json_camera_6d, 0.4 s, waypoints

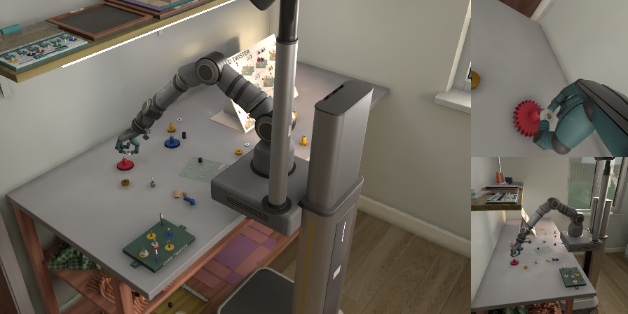R -398 -11 1877, -1 82 57, -100 -5 6, 8, tips 15 24 91, 15 52 92, 5 37 59. Base. Camera 1110, 0 -82 -57
{"arm": {"position": [-0.398, -0.011, 1.877], "rotation": [-0.080, 0.568, -0.819, -0.997, -0.052, 0.061], "gripper": 0.008, "thumb": [0.015, 0.024, 0.091], "index": [0.015, 0.052, 0.092], "middle": [0.005, 0.037, 0.059]}, "base": [0.000, 0.000, 0.000]}

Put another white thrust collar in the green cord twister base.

{"arm": {"position": [-0.346, 0.075, 1.744], "rotation": [0.205, 0.556, -0.806, -0.979, 0.109, -0.174], "gripper": 0.006, "thumb": [0.015, 0.025, 0.090], "index": [0.015, 0.050, 0.091], "middle": [0.005, 0.037, 0.060]}, "base": [0.000, 0.000, 0.000]}
